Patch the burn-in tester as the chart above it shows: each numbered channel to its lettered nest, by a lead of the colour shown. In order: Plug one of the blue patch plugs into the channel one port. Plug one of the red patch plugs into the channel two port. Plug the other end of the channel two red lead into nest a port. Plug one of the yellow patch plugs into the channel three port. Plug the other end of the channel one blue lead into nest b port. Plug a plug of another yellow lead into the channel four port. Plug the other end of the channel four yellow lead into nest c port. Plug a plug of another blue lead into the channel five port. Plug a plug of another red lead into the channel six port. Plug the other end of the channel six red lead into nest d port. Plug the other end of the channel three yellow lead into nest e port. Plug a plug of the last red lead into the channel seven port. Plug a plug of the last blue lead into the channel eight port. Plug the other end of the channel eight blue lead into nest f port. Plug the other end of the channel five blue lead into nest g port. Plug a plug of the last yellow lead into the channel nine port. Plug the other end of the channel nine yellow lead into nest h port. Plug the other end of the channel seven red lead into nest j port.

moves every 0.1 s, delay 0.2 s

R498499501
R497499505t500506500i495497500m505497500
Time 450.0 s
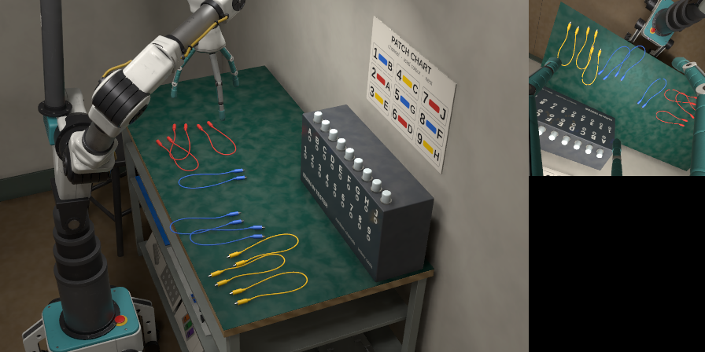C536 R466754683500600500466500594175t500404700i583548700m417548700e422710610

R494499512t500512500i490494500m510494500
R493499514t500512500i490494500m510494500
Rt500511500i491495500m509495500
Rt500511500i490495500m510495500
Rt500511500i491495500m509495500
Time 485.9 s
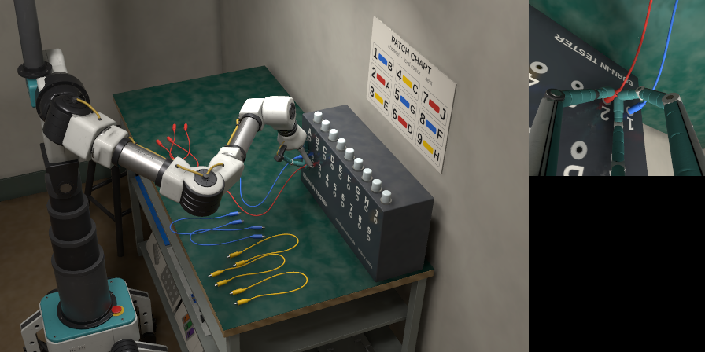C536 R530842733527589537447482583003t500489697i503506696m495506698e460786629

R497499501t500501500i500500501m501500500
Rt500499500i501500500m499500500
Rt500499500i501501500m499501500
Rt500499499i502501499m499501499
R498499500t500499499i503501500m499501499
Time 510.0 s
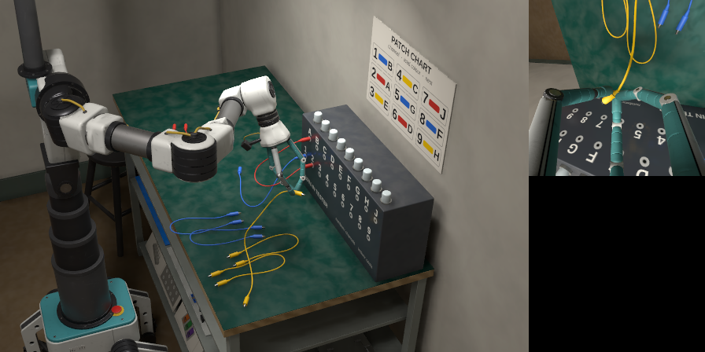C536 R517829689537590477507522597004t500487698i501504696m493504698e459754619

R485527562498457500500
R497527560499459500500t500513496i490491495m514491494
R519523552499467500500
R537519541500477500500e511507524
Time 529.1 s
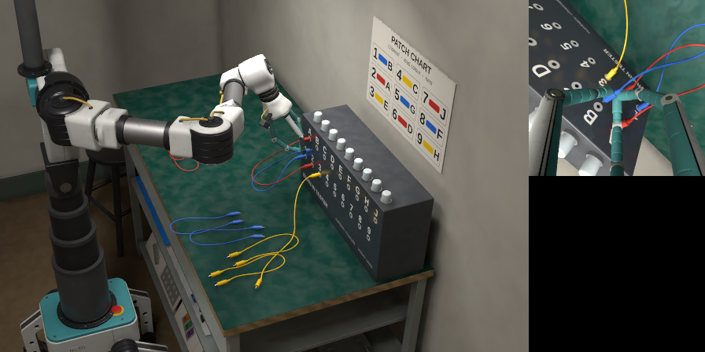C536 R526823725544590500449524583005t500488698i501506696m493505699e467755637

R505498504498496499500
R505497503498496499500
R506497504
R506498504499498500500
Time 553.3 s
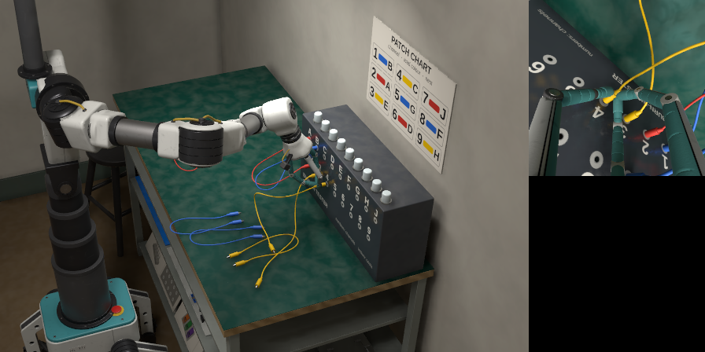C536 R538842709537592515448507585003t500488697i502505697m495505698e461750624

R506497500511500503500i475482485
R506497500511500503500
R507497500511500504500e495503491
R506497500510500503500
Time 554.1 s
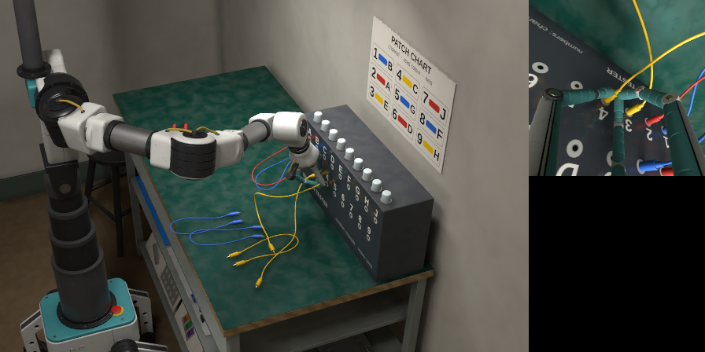C536 R539842709529589536448483584003t500489696i503505697m495506698e458752618

R505496501508500502500
R505496502506500501500
hold
hold
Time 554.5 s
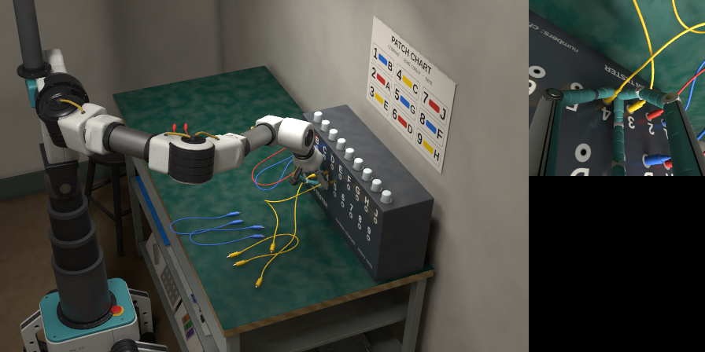C536 R540842709525587543449474582003t500489696i503505697m496506698e457754616

hold
R503496503t500521492i474482486m525482485
R500496502t500510497i487491494m512491494
R497496501t500499500i500500501m499500500
R497496500i501500500
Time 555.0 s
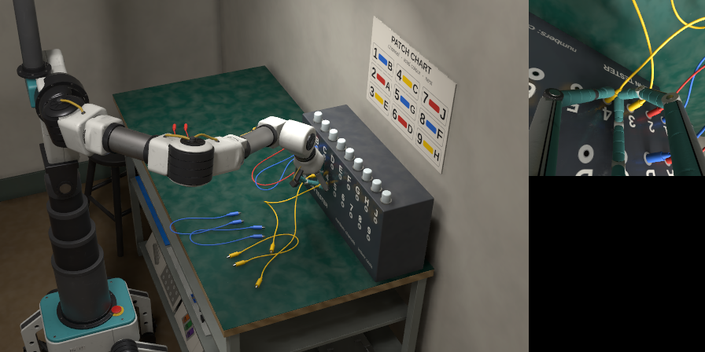C536 R540842709525586545449472581004t500489696i504506697m496506698e457754615

Rt500499500i501501500m499501500
Rt500499500i501501499m499501500
Rt500497500i502501500m498502500
Rt500492501i509503500m491504500
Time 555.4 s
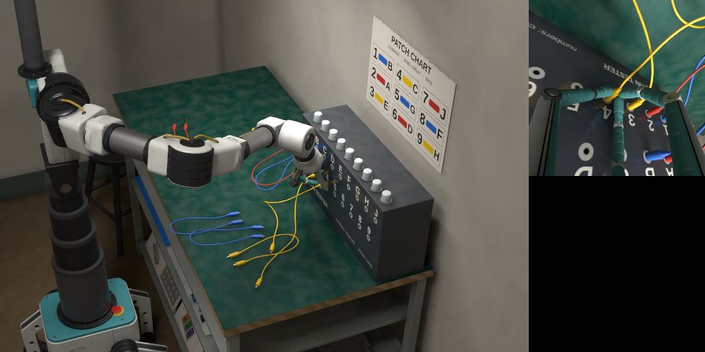C536 R540841709525585546449472581008t500487696i506507698m494507698e456754614

Rt500492502i510503501m490503501
Rt500495502i508502501m492502501
Rt500499502m495500501
Rt500501501i502500501m495500501
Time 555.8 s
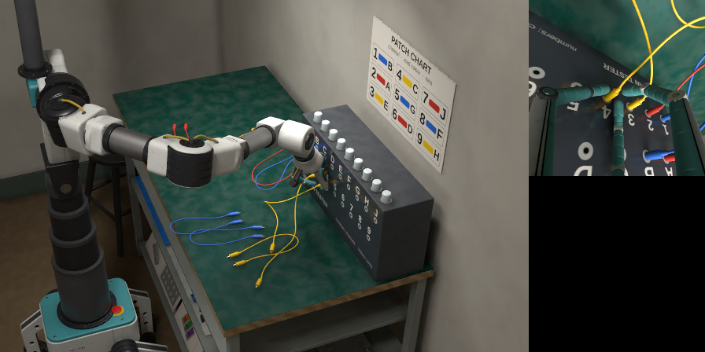C536 R540841708525585546449472581025t500479698i515510698m486510699e456754614

R498498501m495500501
Rm495500501
Rm494500501
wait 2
R494490499500501500500
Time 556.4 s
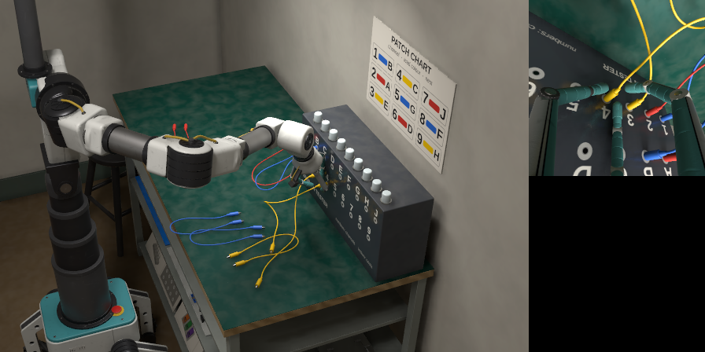C536 R539841708525585546449472581027t500479699i518510699m484510699e456754614

R487481496499504500500m494500501
R471474490498513500500
R455473485496523499500m500501500e474491468
R450479484495533499500m503500499
R455487485494539499500m504500499
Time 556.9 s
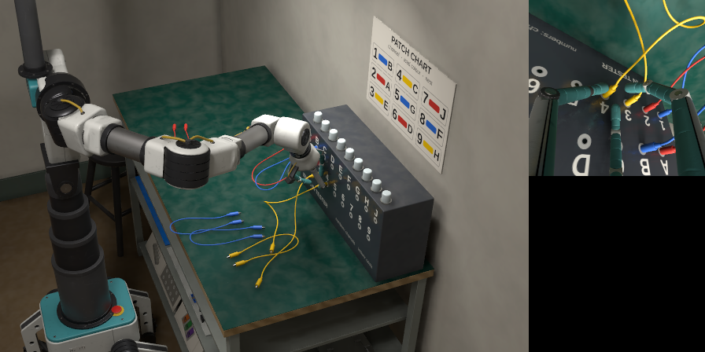C536 R535836706529586543455473585031t500479699i518510699m478510700e451752608

R468498487494542500500
R479507489494543500500
R485512489494544501500
R488515490494544501500e523498531
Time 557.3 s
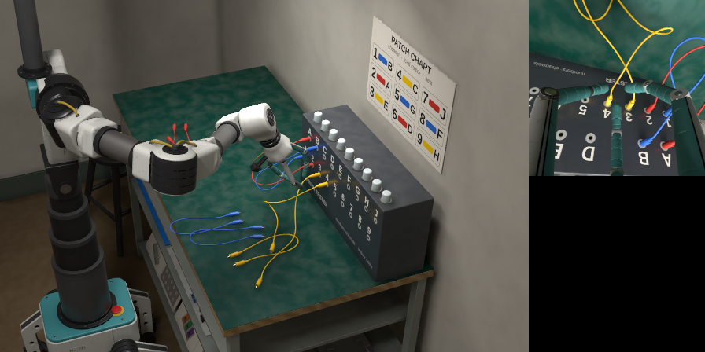C536 R523833700542588522492479598029t500479699i518510699m482510699e449752605

R490515490494544502500
R491516489494543503500
R492516489494543504500
R493515488495543505500
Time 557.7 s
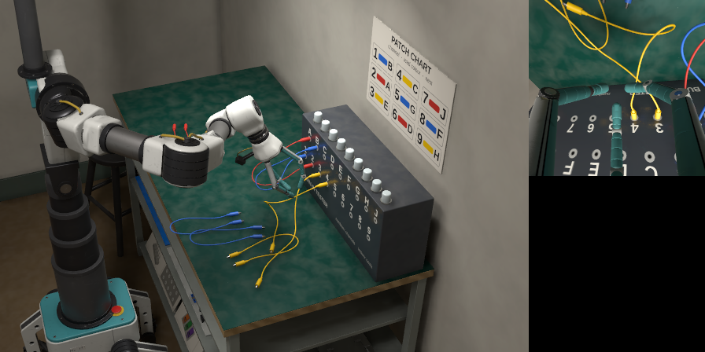C536 R519838694545589495538486591028t500479699i518510699m482510699e457752616

R493516488496544505500e519503537
R493516488496544506500
R494516487497543506500
R494516487497543507500
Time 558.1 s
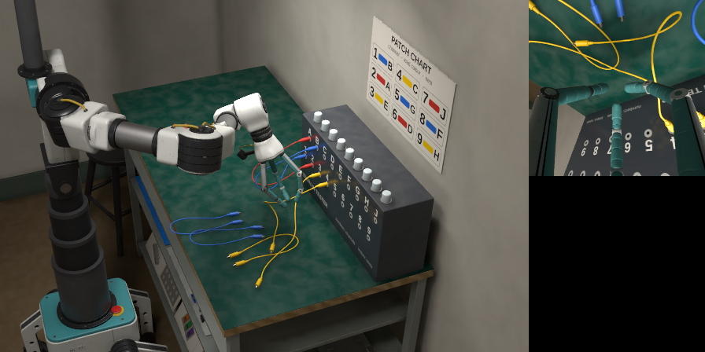C536 R517844689532591472576493564028t500479699i518510699m482510699e463752628

R494516485498543507500
R494517485499543507500
R490523482500539506500e503515507
R487529479501534505500e500515499
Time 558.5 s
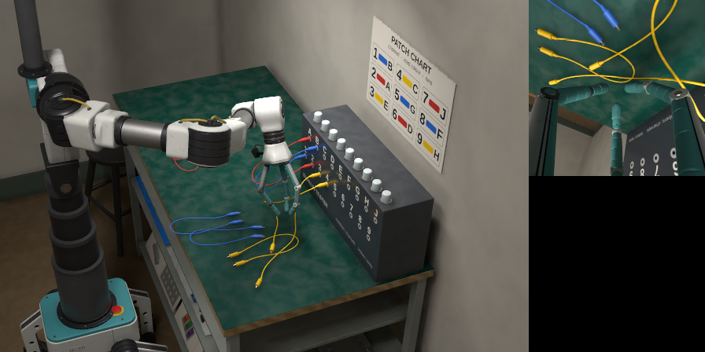C536 R514849683508591460597501522028t500479699i518510699m482510699e467756635

R485531479501523503500
R485528482500513502500
R488519489
R493510495500502500500
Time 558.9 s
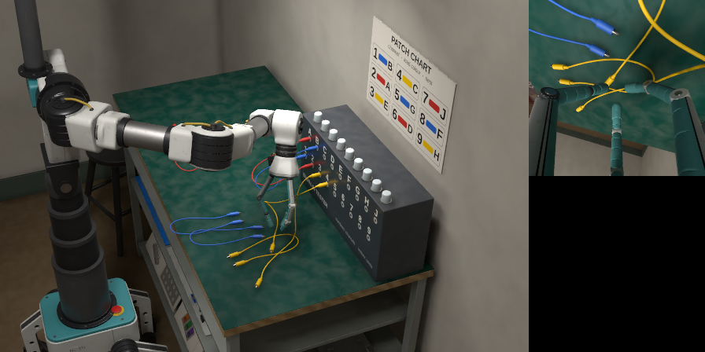C536 R509858677489591461599506488028t500479699i518510699m482510699e466760634

R496503499
hold
hold
hold
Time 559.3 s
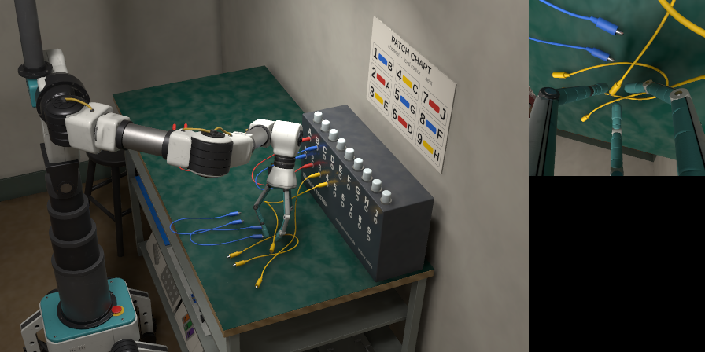C536 R507862675488591461599507485028t500479699i518510699m482510699e466762633

hold
hold
R499498501
R500498501
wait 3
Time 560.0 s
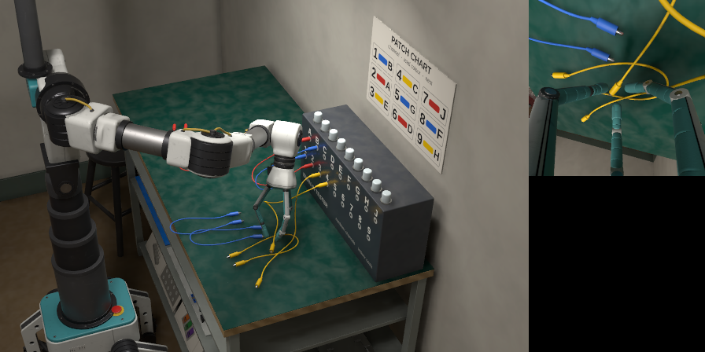C536 R507862675488591461599507485028t500479699i518510699m482510699e466762633

hold
R498507495
R498515491
R497520490
R498519494
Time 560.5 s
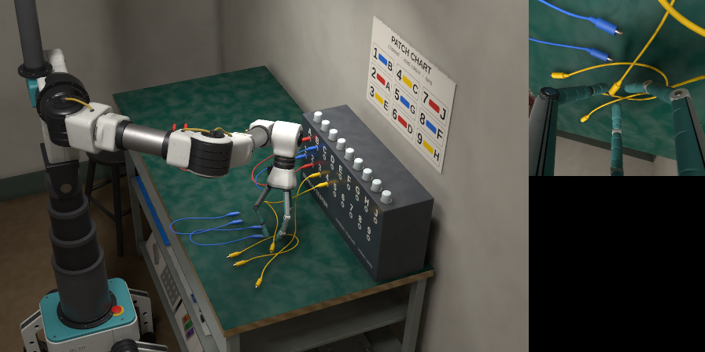C536 R507864674488591461599507485028t500479699i518510699m482510699e466763633

R498514498
R499509500
R498507499i505502502
Ri508503503
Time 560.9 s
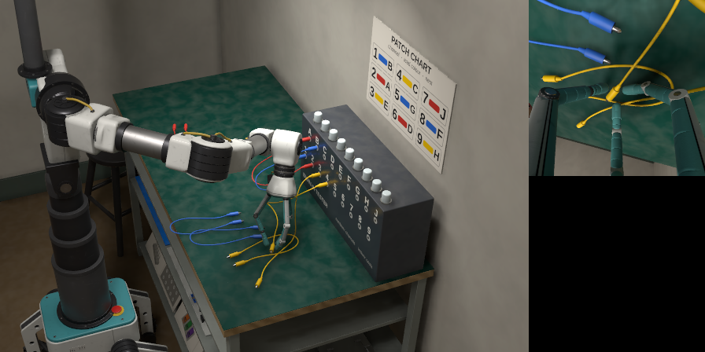C536 R507869673488591461599506485024t500479699i512508697m482510699e466765633

R497504499499500501500i510504505
Ri513505505
Ri514506506
Ri516507506
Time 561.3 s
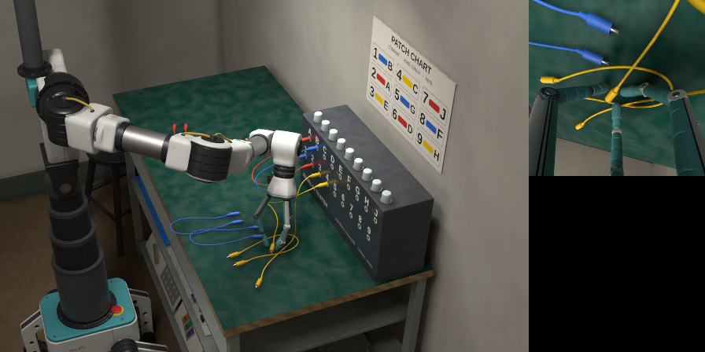C536 R507869673488591461599506485023t500479699i510507696m482510699e466765633

R497504498t500502500i509503505m502499500
R497506497t500505500i504500504m504498500
R496508496i502500503m504498500
R496511496t500505500i502500503m504498500
R496513496t500504500i503500503m504498500
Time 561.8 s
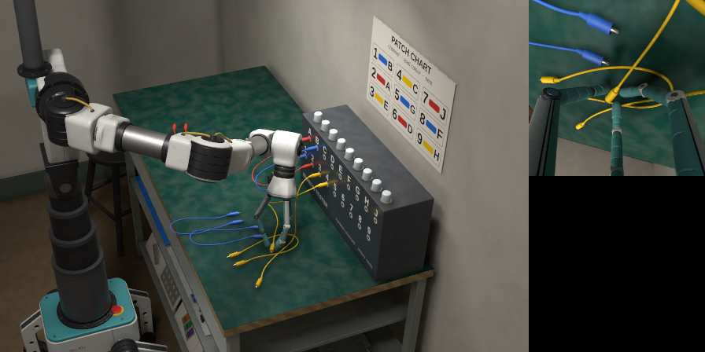C536 R507869673488591461599507485015t500483699i507505696m485509699e466765633

R497514497t500499500i507502503m504498500
Rt500498501m504498500
Rm504498500
R497513497t500497501m504498500
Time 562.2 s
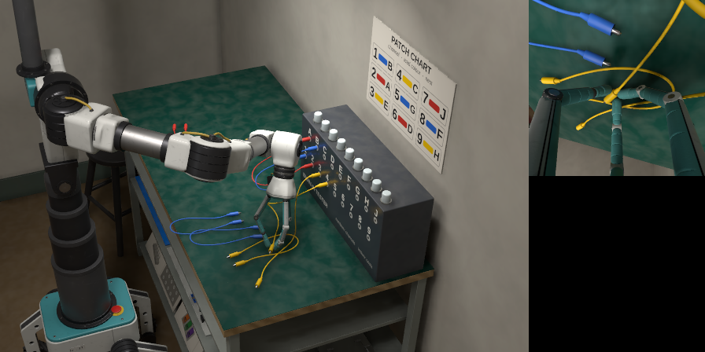C536 R507870673487591461599507485010t500484698i505505696m490506699e466766634

Rm504497500
Rt500501500i503500502m504497498
Rt500509498i494495499m514492494
Rt500517495i485490494m523487488
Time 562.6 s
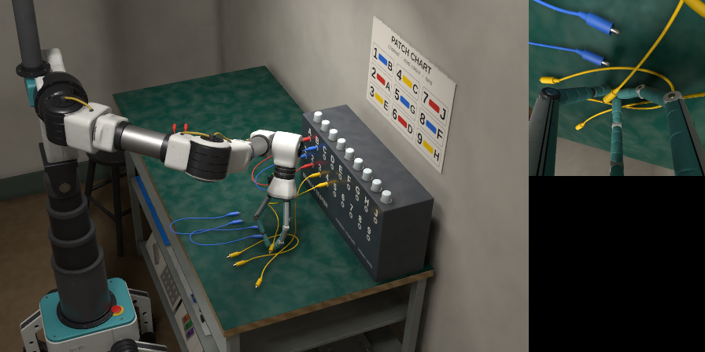C536 R507870673487591461599507485009t500483698i505504695m492505700e466766634

Rt500518495i484489493m524486488
hold
R498510497
R498502498500499499500
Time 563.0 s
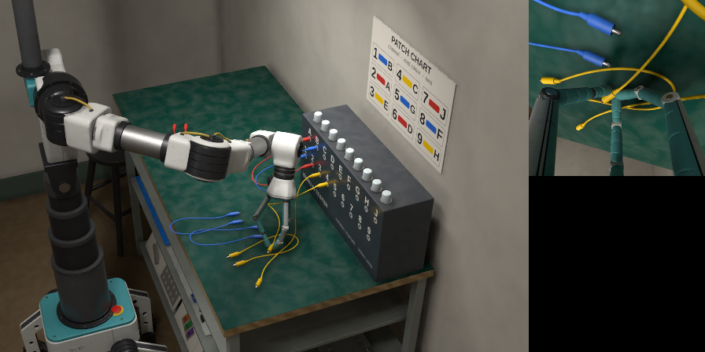C536 R507870673487591461599508485004t500485697i502503695m494503698e466766634

R499491499500497499500e498492494
R499473501500491500500e497483491
R498455504500483500500e497475490
R497446511500473501500t500510497i492493496m515491493
R496450516500466502500
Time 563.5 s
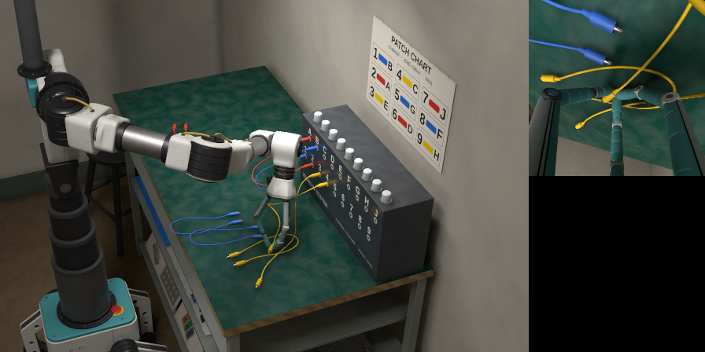C536 R507867672489591460599508490004t500485697i503504695m495504698e465762632

R497459520500461503500
R498465523499460504500t500511497m515490493
R499469523499459504500e499484500
R499471524499459504500e499485500
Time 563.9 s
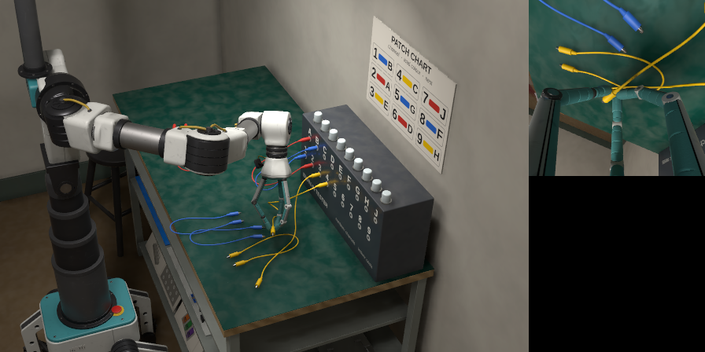C536 R508851678504591459595510531005t500485698i503504696m495504698e465756630

R499472523498459503500e498483499
R498472523498459503500
R498472523498459503500
R499472523498459503500
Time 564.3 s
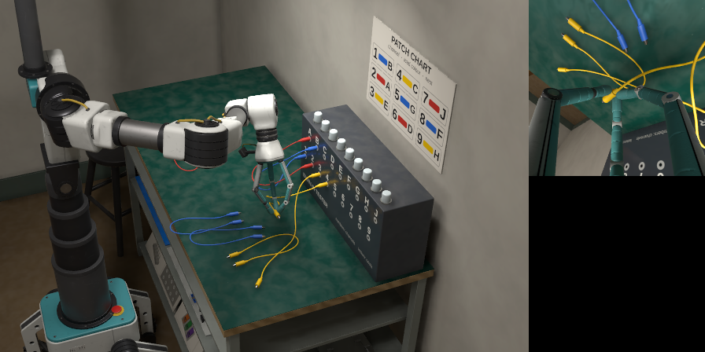C536 R509843684516591462575514565005t500485698i503504696m495504698e464750630

R499472523498459502500
R500472522497459502500
R499472522497459501500e493487490
R500472522497459501500m514490493
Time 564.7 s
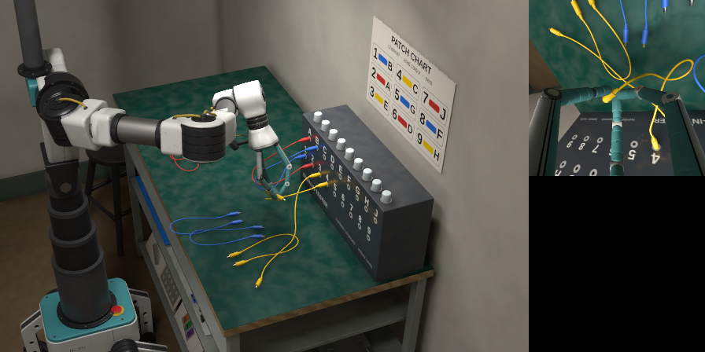C536 R510834692529591470539517590005t500485698i503504696m495504698e463747628

R500472522497459501500
R502472522497459501500
R511477523497459500500
R523483525497460500500
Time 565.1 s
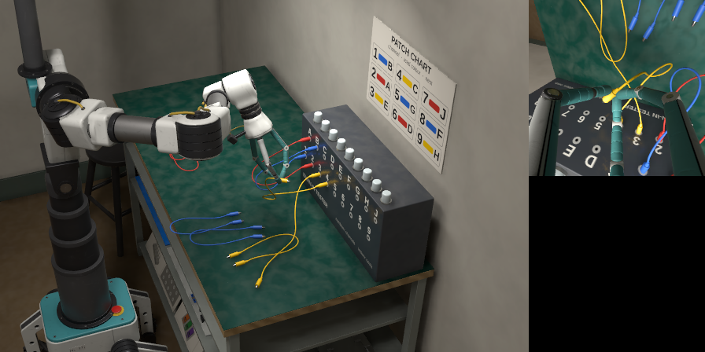C536 R511826700539591482496521598005t500485698i503504696m494504698e460743624

R538493526497467499500e502500503
R547500525498475499500e507502513
R545504521499484499500e509502518
R537503516t500513496i490493496m514489493
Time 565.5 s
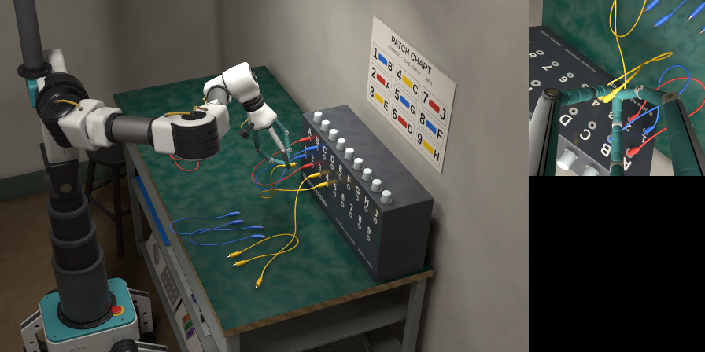C536 R519821708543590496457524587005t500485698i503504696m494504698e461742625

R523501510
Rt500512496i491493496m513489493
hold
hold
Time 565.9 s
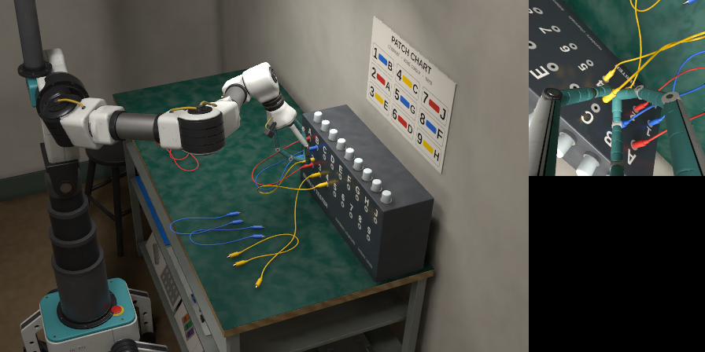C536 R530823713543590500449524582005t500485698i503504696m494504698e463742630

hold
R499499501t500514495i489492495m516487492
R501498502t500516494i487490493m518486490
R503498503t500517494i485489493m520485490
R505498504t500517494
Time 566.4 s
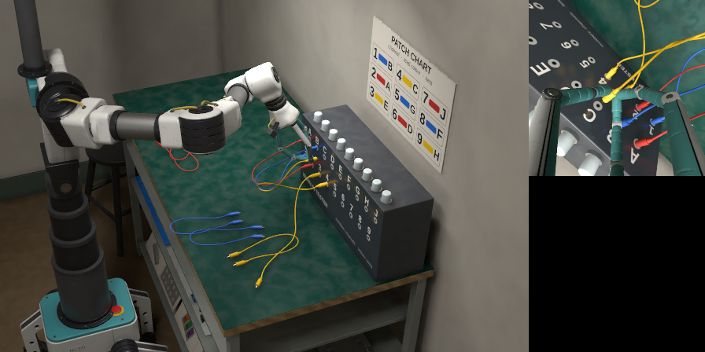C536 R531823713544590500449524582005t500485698i503504696m494503698e463742630

R505498504
R505498504500501500500
R505498504
R506499503
